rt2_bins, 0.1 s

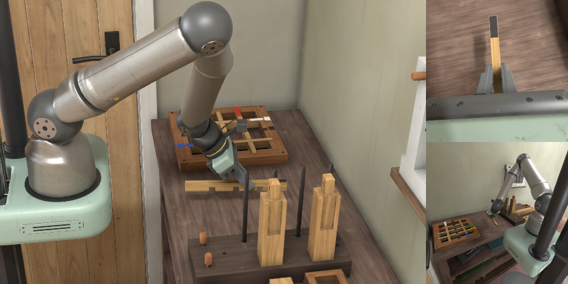R 476 90 69, 61 -7 -79, -12 -99 0, 12. Base. Camera 157 -1336 1041, 14 85 -51, 99 -15 1

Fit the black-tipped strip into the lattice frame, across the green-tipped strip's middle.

0 128 128 128 128 128 128 254 128 128 128
